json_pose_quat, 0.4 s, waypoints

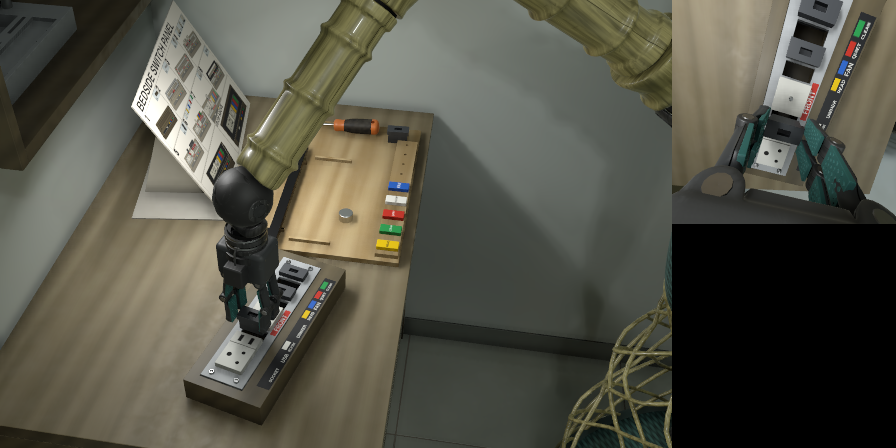R 836 -262 886, 1 0 -100, -71 71 0, 46. Base. Camera 1052 649 1868, -28 -70 -65, -93 36 0
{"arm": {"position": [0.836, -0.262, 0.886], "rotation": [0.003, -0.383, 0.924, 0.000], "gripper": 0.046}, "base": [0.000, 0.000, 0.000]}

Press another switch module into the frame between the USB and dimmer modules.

{"arm": {"position": [0.836, -0.262, 0.883], "rotation": [0.004, -0.383, 0.924, 0.000], "gripper": 0.036}}
